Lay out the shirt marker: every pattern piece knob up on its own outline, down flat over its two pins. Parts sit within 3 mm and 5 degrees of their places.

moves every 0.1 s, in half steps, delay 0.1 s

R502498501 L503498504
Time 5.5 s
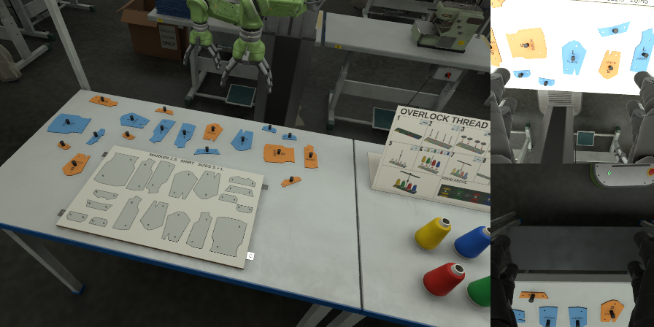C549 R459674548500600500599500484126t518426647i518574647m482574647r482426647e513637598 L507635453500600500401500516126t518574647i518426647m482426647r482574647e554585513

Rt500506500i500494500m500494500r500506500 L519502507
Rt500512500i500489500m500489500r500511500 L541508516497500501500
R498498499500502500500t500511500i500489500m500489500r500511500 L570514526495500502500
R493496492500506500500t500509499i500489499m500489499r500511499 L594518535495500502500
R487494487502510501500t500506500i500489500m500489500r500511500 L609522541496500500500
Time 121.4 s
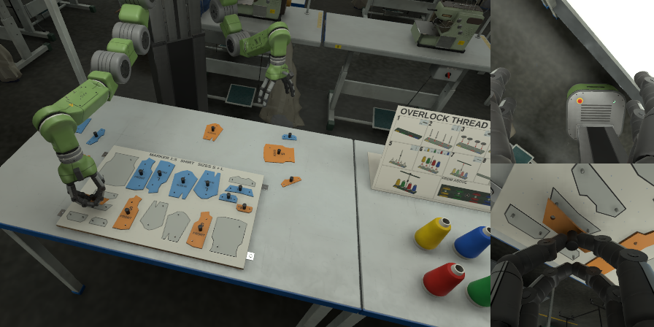C549 R395692374514596476584501555007t518489646i518512646m482505646r482494646e397635466 L542687509509598485416500445126t518574647i518426647m482426647r482574647e499663575

R496522503
R498510504
hold
hold
hold
hold
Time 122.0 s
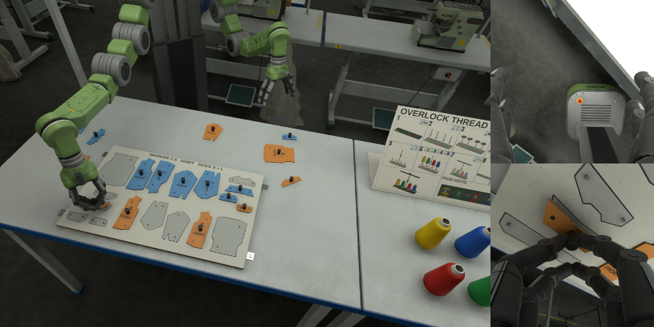C549 R395696374515596475583501555007t518489646i518512646m482505646r482494646e396637466 L542687510509598485416500445126t518574647i518426647m482426647r482574647e499663575

hold
hold
hold
R503496504
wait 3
R503498504502500501500
hold
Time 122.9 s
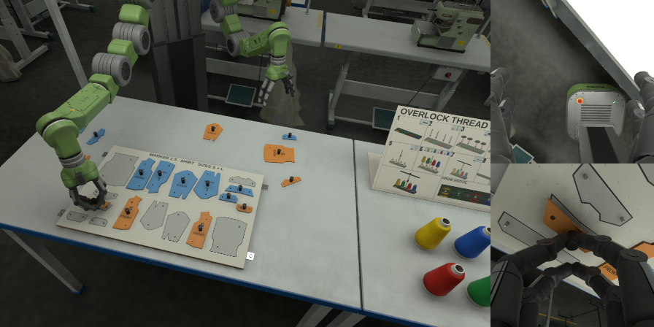C549 R395696374515596475583501555007t518489646i518512646m482505646r482494646e396637466 L542687509509598485416500445126t518574647i518426647m482426647r482574647e499663575

R504500502
R503502504
R501504503
R501506503
R501508503
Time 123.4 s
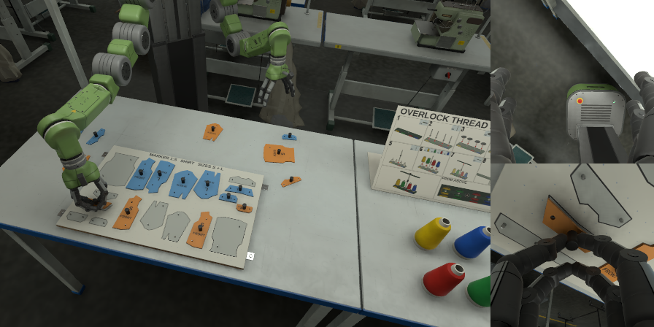C549 R395698374515596476583501555007t518489646i518512646m482505646r482494646e397637466 L542687509509598485416500445126t518574647i518426647m482426647r482574647e499663575

R501508503t500510496i500486494m500486493r500513494
Rt500503499i500495498m500495498r500505498
Rt500499500i500501500m500501500r500499500
R500498504t500499500i500501500m500501500r500499500
Rt500498500i500502500m500502500r500498500
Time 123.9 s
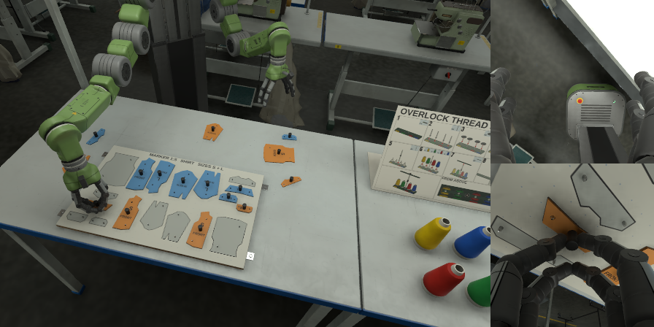C549 R395699374515596476583501555010t518488646i518513646m482506646r482492646e397637466 L542687509509598485416500445126t518574647i518426647m482426647r482574647e499663575

Rt500498500i500502500m500502500r500498500
Rt500494500i500506500m500507500r500493500
Rt500493500i500509500m500512500r500490500
Rt500495500i500510500m500511500r500491500
Ri500504500r500494500
Ri500499500
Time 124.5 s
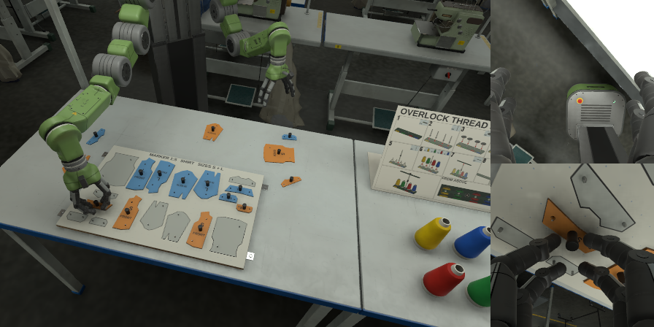C549 R395700374515596476583501555025t518480647i518521646m482516646r482484646e397637466 L542687509509598485416500445126t518574647i518426647m482426647r482574647e499663575

Rm500502500r500498500
hold
hold
R501484503
R500470504
R494458513502500501500
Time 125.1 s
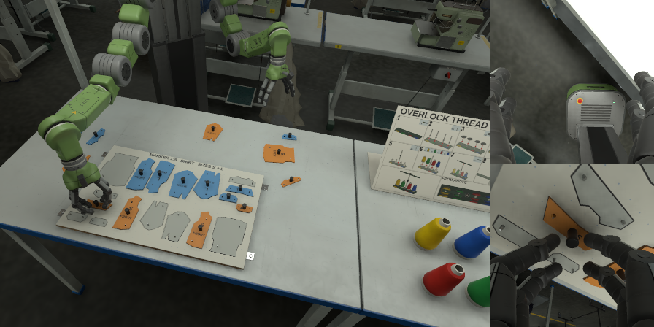C549 R395697374515596476583501555024t518480647i518520646m482520646r482480646e397637466 L542687509509598485416500445126t518574647i518426647m482426647r482574647e499663575

R485452526504498502500
R469464554507498504500
R452480579511498505500
R439492597513498509500
R431498609515496510500
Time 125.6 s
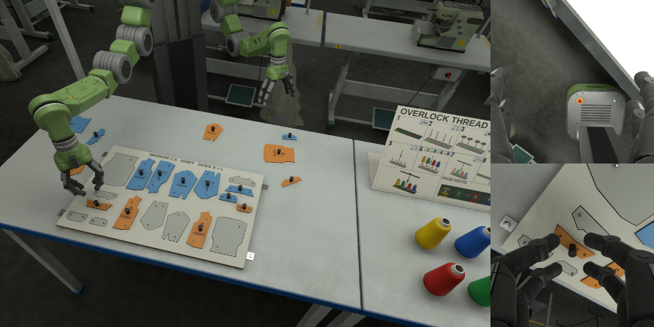C549 R387689387511598481583501556024t518480647i518520646m482520646r482480646e395639472 L542687509509598485416500445126t518574647i518426647m482426647r482574647e499663575

R428502614516496508500
R428502614517496511500
R429502612517496511500
R428504614517496511500
R430502615517496511500
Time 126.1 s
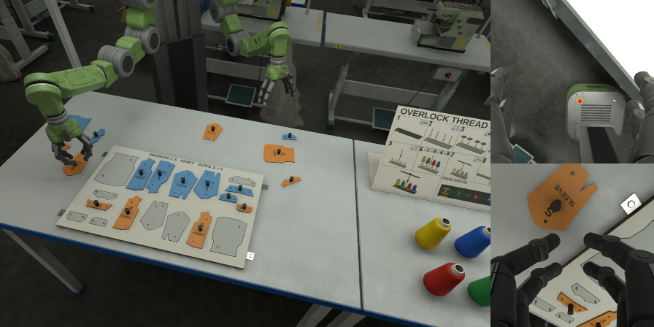C549 R367690417503600494581501559024t518480647i518520646m482520646r482480646e391644490 L542687510509598485416500445126t518574647i518426647m482426647r482574647e499663575

R430500615519496512500
R427498616519496512500e498482555 Le501502498
R427498616517496511500e499498553
R427498616517498511500e498514548
R428500614517498511500e499518542
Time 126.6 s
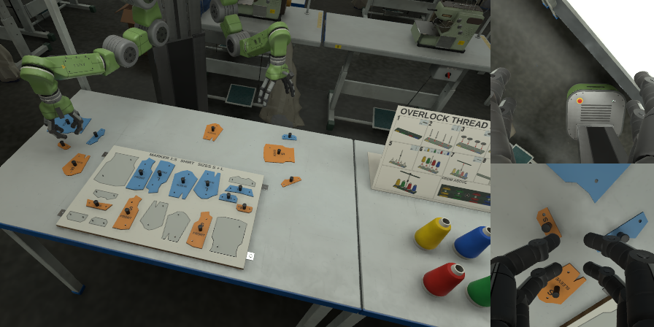C549 R345689451492599509579501562024t518480647i518520646m482520646r482480646e390645509 L542687510509598485416500445126t518574647i518426647m482426647r482574647e499663575

R430500610516496512500e500518540
R434506606514496512500
R447514585513498509500
R463524562511498505500
R478524536507498504500
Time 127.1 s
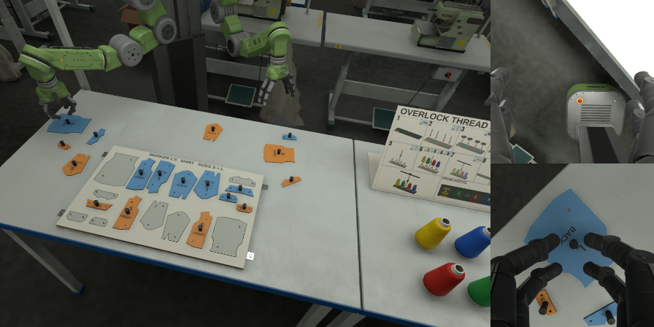C549 R330692476484597520577500564024t518480647i518520646m482520646r482480646e390649518 L542687510509598485416500445126t518574647i518426647m482426647r482574647e499664575

R492520516
R497510505
hold
R501498503
hold
R501500503
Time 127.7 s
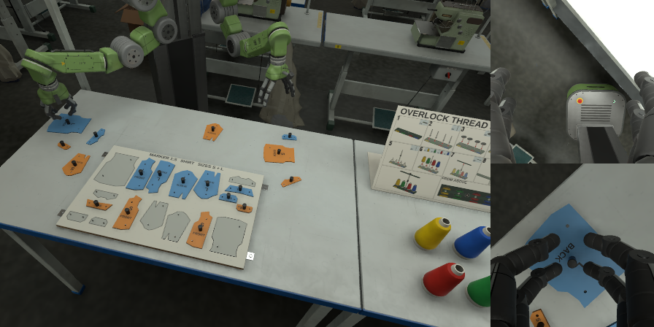C549 R328695477483596521577499564024t518480647i518520646m482520646r482480646e391650519 L542687509509598485416500445126t518574647i518426647m482426647r482574647e499664575

R499512502499500502500
R500524500
R502528501
R501522503t500503500i500498500m500498500r500502500
R501516503t500505500i500496500m500496500r500504500
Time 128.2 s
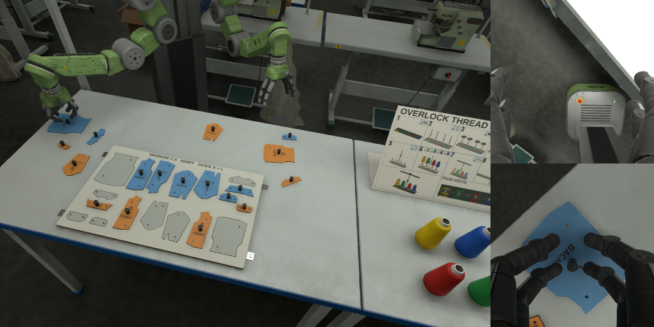C549 R328699477482596521577500564024t518480647i518520646m482520646r482480646e391653519 L542687510509598485416500445126t518574647i518426647m482426647r482574647e499664575

R501510503m500496500
Rt500505500i500496500m500496500r500504500
R499500502t500505500i500496500m500495500r500504500
Rt500505500i500496500r500504500
Rt500505500i500496500m500495500r500504500
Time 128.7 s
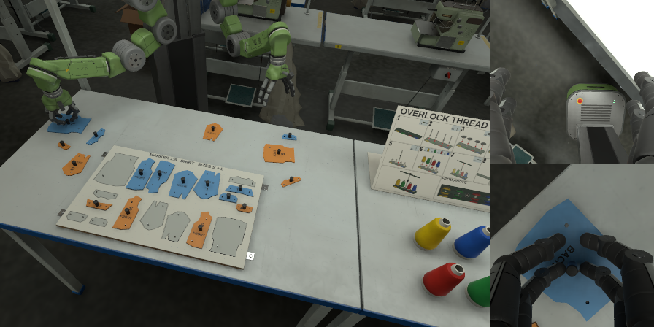C549 R328702477482596521577500564013t518487647i518515646m482515646r482485646e391655520 L542687510509598485416500445126t518574647i518426647m482426647r482574647e499664575

Rt500505500i500496500m500495500r500504500
Rt500505500i500496500m500499500r500499500
Rt500504500i500496500m500501500r500499500
Rt500503500i500496500
Ri500496500
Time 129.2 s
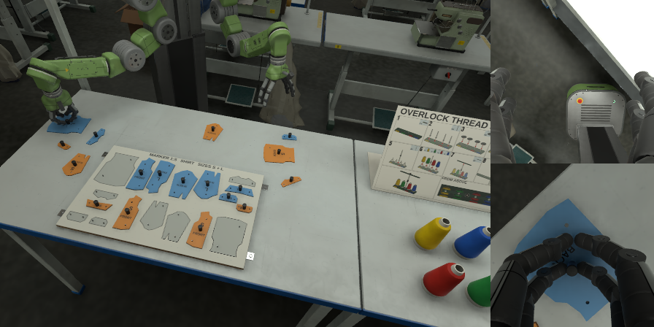C549 R328702477482596521577500564000t518495647i518509647m482513647r482486647e391655520 L542687510509598485416500445126t518574647i518426647m482426647r482574647e499664575

Ri500495500
R501496503t500503499i500496499m500495499r500504499
R501482503t500505498i500495498m500493498r500506498e497502496 Le500498500
R502464501i500495497r500506498
R508448493500496500500
R517442488500490500500
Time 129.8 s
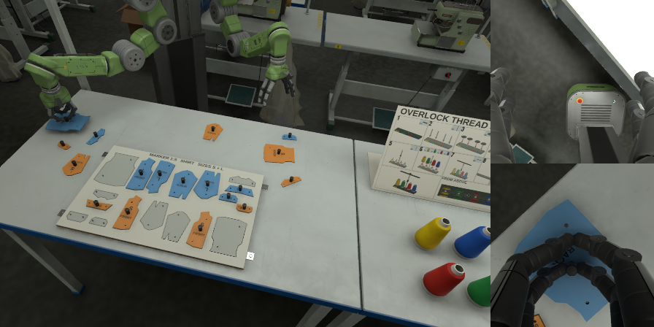C549 R329695476482596521576500565000t518496647i518508647m482511647r482487647e391652519 L542687509509598485416500445126t518574647i518426647m482426647r482574647e499663575

R521456484500488500500
R520474483500488500500
R512488490500492500500
hold
Rt500503498i500495498
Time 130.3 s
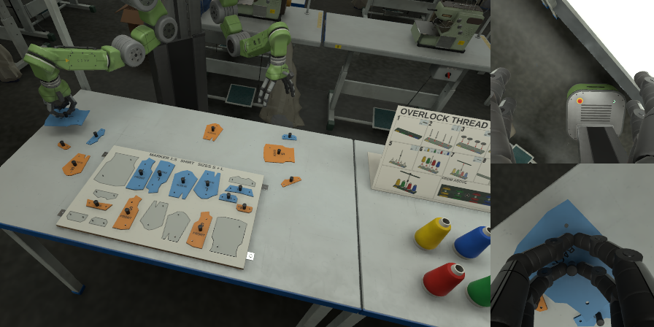C549 R333689473480596519570500571000t518496647i518508647m482511647r482487647e392649519 L542687509509598485416500445126t518574647i518426647m482426647r482574647e499663575

hold
R501498503
hold
R505498498500496500500i500496498
R513498491500492500500
R532498471500480500500
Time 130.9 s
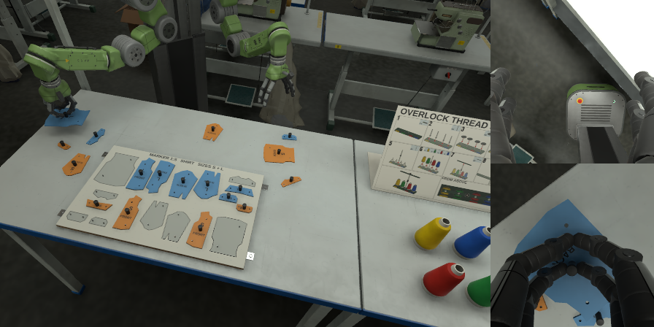C549 R333689472480596519569500572000t518496646i518508647m482511647r482487647e393649519 L542687510509598485416500445126t518574647i518426647m482426647r482574647e499663575

R553496452500466500500
R572496435500456500500
R585498424500448500500
R589500419500444500500
R590498417498442499500
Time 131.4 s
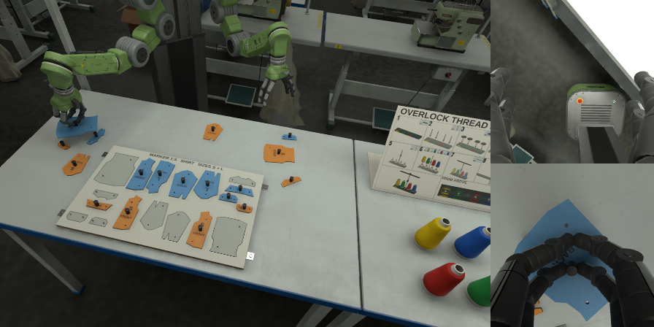C549 R349689457474596512542500591000t518496646i518508646m482511647r482487647e397649517 L542687510509598485416500445126t518574647i518426647m482426647r482574647e499663575

R590498417498442499500t500502499
R590498417498442499500
R588498416498442499500
R588498416498442499500
R586502420498444499500
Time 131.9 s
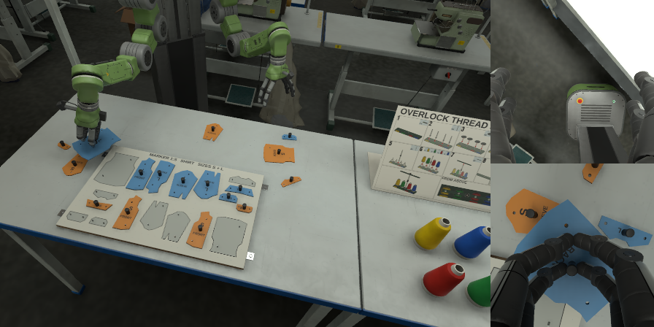C549 R376689431471596496483499598000t518495646i518508646m482511647r482487647e404649507 L542687510509598485416500445126t518574647i518426647m482426647r482574647e499663575

R582506424498448499500
R564516438498458499500
R544524457498468499500
R524524478498482499500i500497498
R508518493
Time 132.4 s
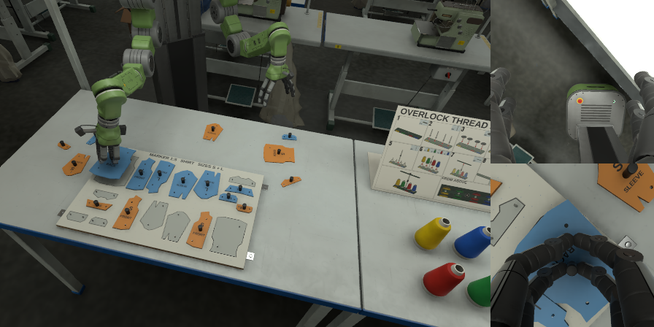C549 R394693414475596485446499584000t518495646i518508646m482511647r482487646e408651499 L542687509509598485416500445126t518574647i518426647m482426647r482574647e499663575

R500510500498498499500
R499502502
Ri500496499
hold
hold
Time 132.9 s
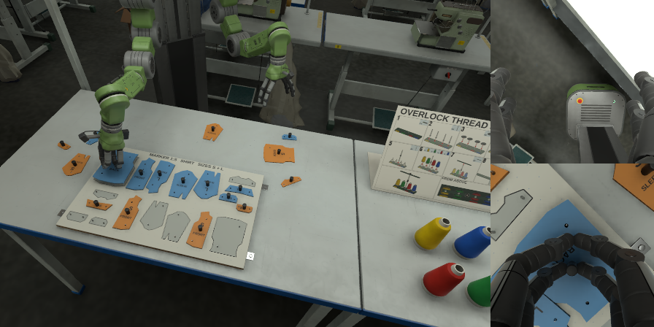C549 R394696413475596484445499583000t518495646i518508646m482511647r482487646e408651499 L542687510509598485416500445126t518574647i518426647m482426647r482574647e499663575

R499500502
R499504502
R499508502497500501500
R499508502
R500508504
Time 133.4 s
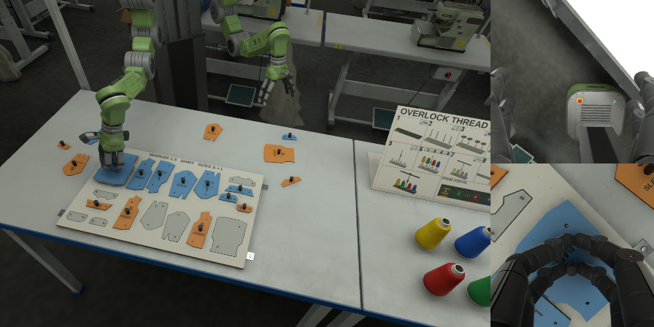C549 R394697413475595483445500583000t518495646i518508646m482511647r482487646e408653500 L542687510509598485416500445126t518574647i518426647m482426647r482574647e499663575

R500506504m500495498
R499504502t500497500i500501500m500498499r500502499
Rt500489500i500508500m500504499r500497499
Rt500484500i500513501m500508500r500494500
R501498503m500508500r500493500
